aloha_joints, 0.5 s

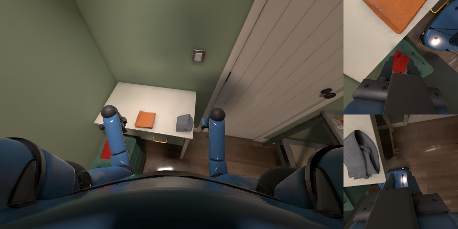R joints 1 -1 119 -1 -111 4, 436 -223 936, 14 -1 -99, -9 -100 0, 34. L joints 19 3 113 0 -112 -85, 429 340 926, 6 2 -100, -91 -42 -6, 40. Torso joints 737. Base. Head 1 58. Camera 95 1 1649, 53 1 -85, 2 -100 0
[0.339, 0.055, 1.970, -0.004, -1.963, -1.482, 0.43, 0.009, -0.016, 2.081, -0.014, -1.932, 0.078, 0.36, 0.737, 0.000, 0.000, 0.000, 0.024, 1.013]

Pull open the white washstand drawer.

[0.340, 0.063, 1.955, -0.003, -1.958, -1.482, 0.43, 0.005, -0.008, 2.070, -0.016, -1.930, 0.081, 0.36, 0.737, -0.055, -0.028, 0.035, 0.024, 1.013]
